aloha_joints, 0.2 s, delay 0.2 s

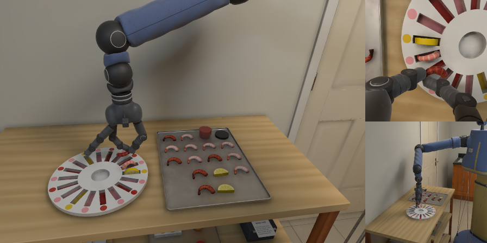R joints 82 29 -105 87 -72 -5 110, 791 -144 75, -3 -1 -100, 78 62 -3, 55, tips 0 -12 176, 15 126 155, -15 6 175. Torso joints 935. Base. Camera 343 381 567, 37 -79 -49, -89 -45 3
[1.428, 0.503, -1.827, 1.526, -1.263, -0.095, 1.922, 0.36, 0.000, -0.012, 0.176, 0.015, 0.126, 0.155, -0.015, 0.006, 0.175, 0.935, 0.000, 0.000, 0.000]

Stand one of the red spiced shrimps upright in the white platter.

[1.452, 0.522, -1.841, 1.600, -1.261, -0.102, 1.761, 0.26, 0.000, -0.010, 0.175, 0.015, 0.127, 0.156, -0.015, 0.001, 0.173, 0.935, 0.000, 0.000, 0.000]
